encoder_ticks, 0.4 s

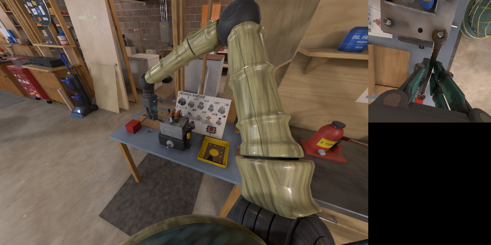R joints 135 25 27 95 -43 -57 0, 794 -223 214, -1 2 -100, -51 86 2, 13. Torso joints 600. Base. Head -32 38. Camera 123 -45 681, 67 -42 -62, -53 -85 0
3588,2331,2351,3127,1562,1401,2049,13,600,0,0,2048,1683,2480

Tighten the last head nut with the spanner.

3602,2311,2295,3109,1604,1420,2198,0,600,0,0,2048,1685,2480
